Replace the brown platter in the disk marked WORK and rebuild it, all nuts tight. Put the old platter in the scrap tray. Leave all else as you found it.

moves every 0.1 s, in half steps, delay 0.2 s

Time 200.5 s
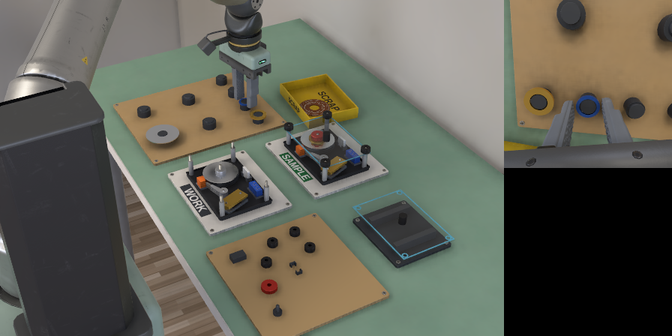C537 R494711585501600500438500579027e445605525

R500498500
R499478498
R499454490
R492440458
R486442427
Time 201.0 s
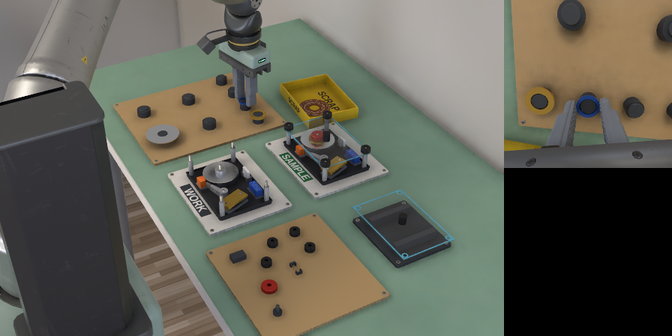C537 R494708585500600500438500579027e445602523

R482462403
R481486393
R481496386
R478498385
R479500387
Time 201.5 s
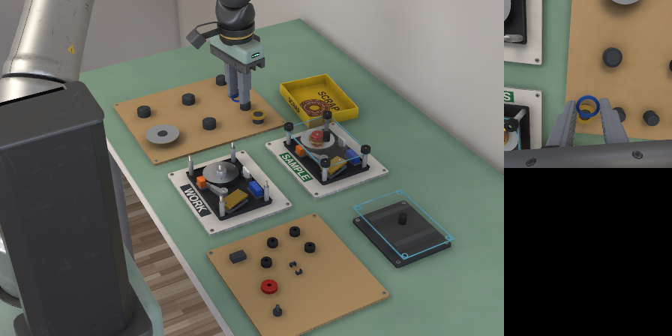C537 R490698562500600500438500579027e440581509

R479502387
R480508389
R480516397
R489528434
R495536472
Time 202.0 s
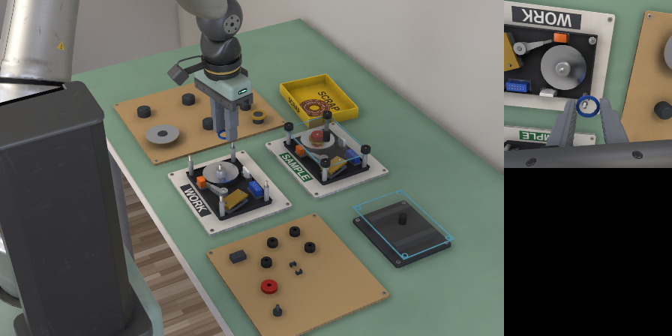C537 R484699531501600500438500579027e440569495

R500528494
hold
hold
hold
R501508502
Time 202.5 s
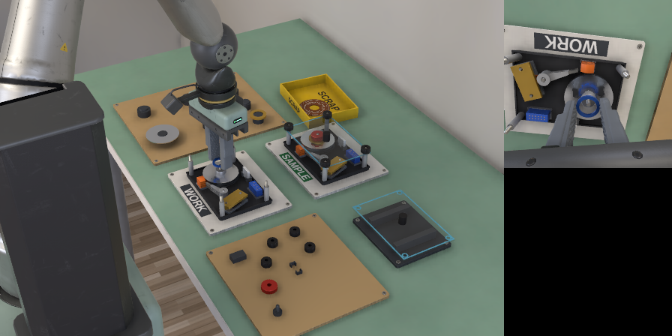C537 R483705524500600500438500579027e442570496

R499514503
R499516503
R498512501
R500508500
R502508499
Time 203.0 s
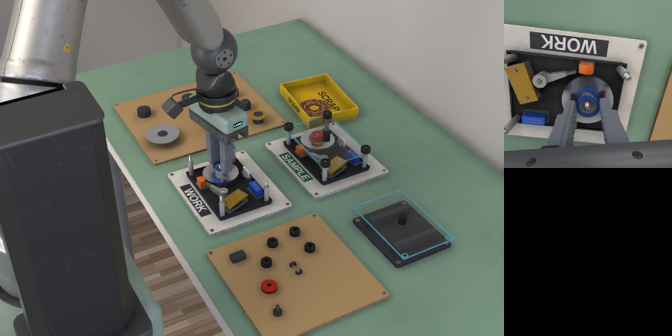C537 R483708525500600500438500579027e444572498

R500508500
R500508500
R501506502
R501504502
hold
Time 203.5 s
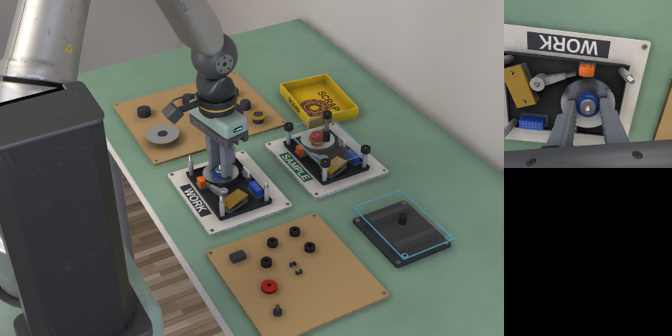C537 R483710524500600500438501579027e445573499

R501502502
hold
hold
R501502502500500500510
hold
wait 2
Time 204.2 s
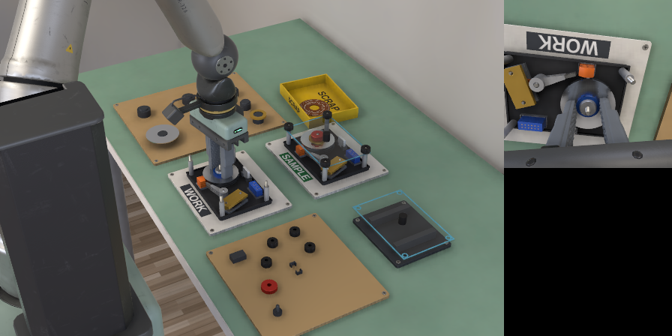C537 R483710525500600499438501579037e445574500

R500496500
R500478500
R496460501
R484448516
R468448536500500500537
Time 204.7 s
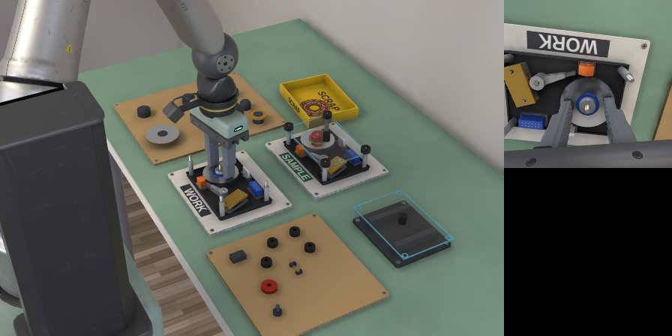C537 R483707525500600500438500579037e443571497

R446464560
R431486578
R422498587
R422504587
R426520582
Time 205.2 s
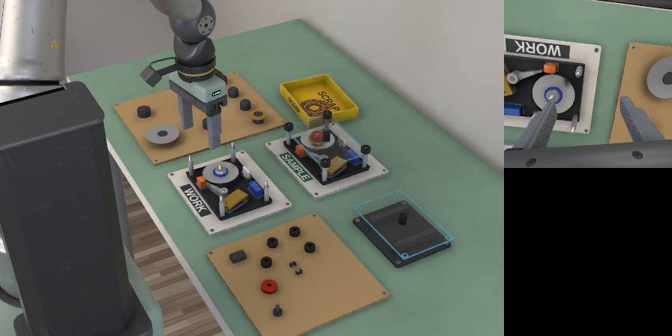C537 R470698539500600499438501579074e429570498

R435538570
R458546546
R484544520
R497528505
hold
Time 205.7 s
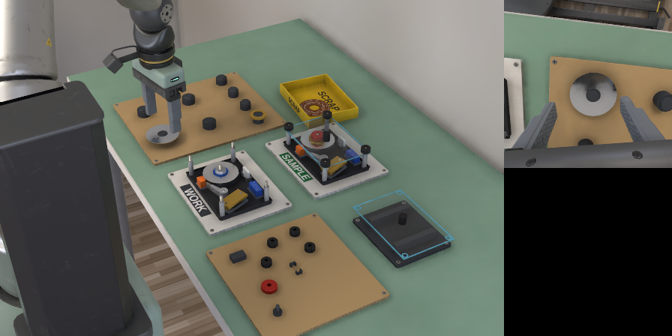C537 R453706557500600499438501579074e422579509

R499500498
hold
R500502500
R500508500
R500516500
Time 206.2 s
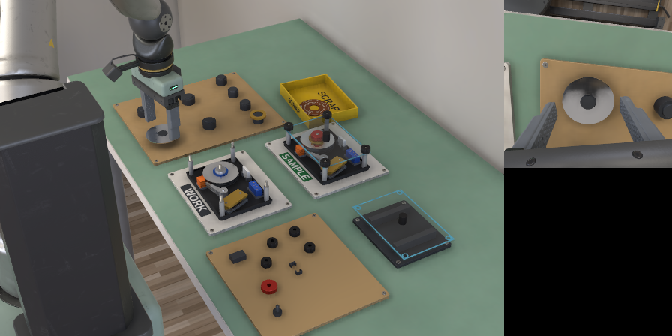C537 R453709557500600500438500579074e423580509

R500516500
R500510500
R500504500
R500502500
R500502500
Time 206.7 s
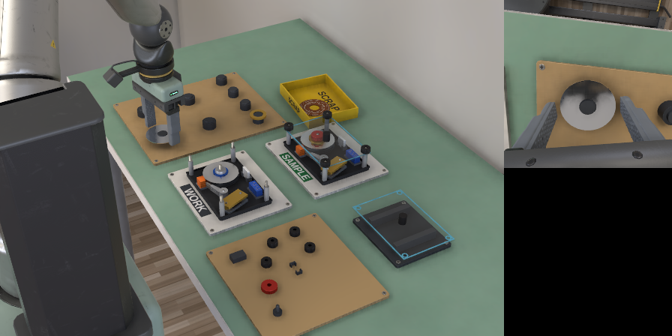C537 R453712557500600500438500579074e423582511

hold
hold
R500500500500500500482
hold
hold
hold
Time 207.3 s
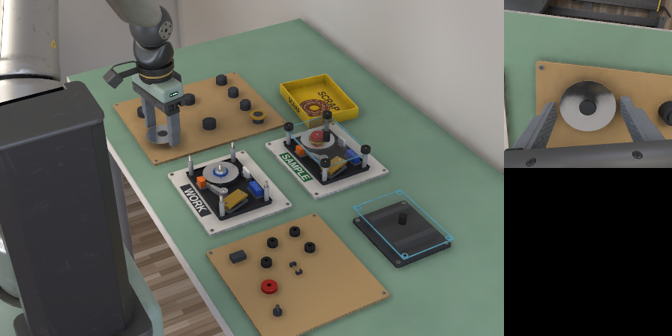C537 R453712557500600500438500579063e423582511

R502496499
R502476499500500500492
R506456494
R524442471
R544442449
